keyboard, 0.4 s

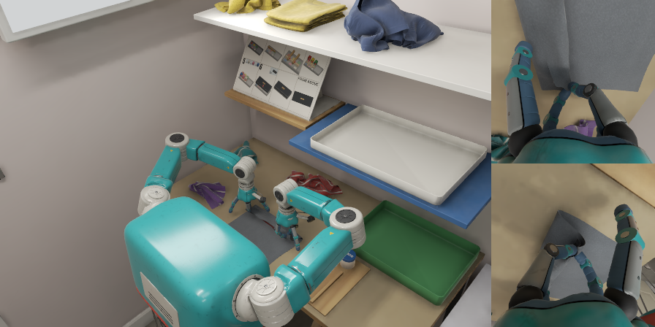R 64 1118 1054, 0 100 0, -92 0 -39, 0, tips 0 -1 120, 76 0 122, 0 11 119, -76 0 122. L -80 1116 1199, 0 100 0, -4 0 -100, 0, tips 0 -2 121, 75 0 122, 0 -14 121, -75 0 122. Base. Camera 1153, -5 59 80, 100 8 0

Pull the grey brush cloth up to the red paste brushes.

R> a6 f1 s5 z26 thumb 0 -29 8 index 14 0 -8 middle 0 24 9 ring -16 0 -8 L> a6 s5 z21 thumb 0 36 11 index 13 0 -7 middle 0 -29 12 ring -15 0 -9
